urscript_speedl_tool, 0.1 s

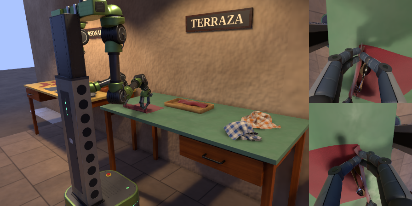R -100 508 1747, -13 99 -10, -74 -16 -65, 0, tips 0 -6 145, 12 4 146, -12 4 147. L -276 509 1920, -9 99 -13, 60 16 78, 0, tips 0 7 146, 12 -8 147, -12 -8 148. Base. Camera 1355, -1 26 96, 100 4 0

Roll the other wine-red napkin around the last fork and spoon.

speedl(in_tool([-0.001, -0.049, -0.001, -0.10, -0.02, 0.04]), a=5) # right
rq_move(255) # right
set_thumb([0.000, 0.000, 0.000]) # right
set_index([0.000, 0.000, 0.000]) # right
set_middle([0.000, 0.000, 0.000]) # right
speedl(in_tool([-0.005, 0.052, 0.005, 0.10, 0.03, 0.00]), a=5) # left
rq_move(255) # left
set_thumb([0.000, 0.000, 0.000]) # left
set_index([0.000, 0.000, 0.000]) # left
set_middle([0.000, 0.000, 0.000]) # left
set_base([0.000, 0.000, 0.00])
